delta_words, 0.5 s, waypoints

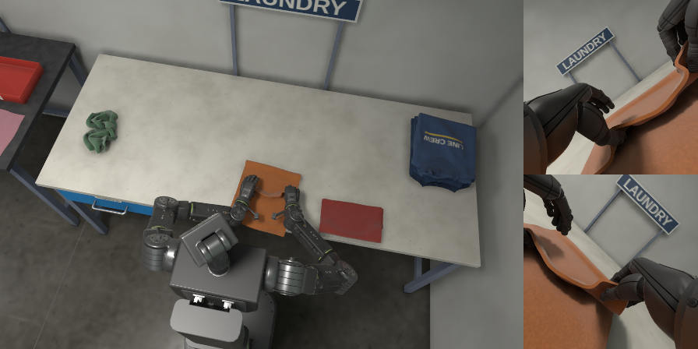R 149 1627 738, 0 87 50, 1 -50 87, 0, tips 15 33 106, 19 47 107, 4 44 107, -11 38 103, -23 40 92. L 8 1628 772, 30 72 62, -18 69 -70, 42, tips 13 -12 105, 17 -67 105, 3 -67 105, -10 -67 102, -23 -69 91. Base. Camera 2467, 2 89 45, 100 -2 0

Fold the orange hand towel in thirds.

R right 0 open 1t501530487i497481492m500489494r500500500l500500500 L left 18 up 4 away 5 tipaway 0 open 2t500501500i500500500m500499500r500499500l500499500 B500500500
